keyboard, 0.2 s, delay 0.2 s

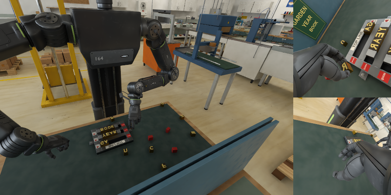R -350 545 381, 0 100 0, 40 0 91, 37, tips 12 15 104, 20 65 106, 6 64 105, -8 34 55, -18 33 50. L -51 541 561, 0 100 8, -1 -8 100, 19, tips 13 -23 104, 20 -54 106, 5 -55 105, -9 -36 47, -18 -35 43. Base. Camera 1474, 3 54 84, 100 -5 0

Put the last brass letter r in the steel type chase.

R> a1 f1 L> a27 f8 s19 i1 q7 x14
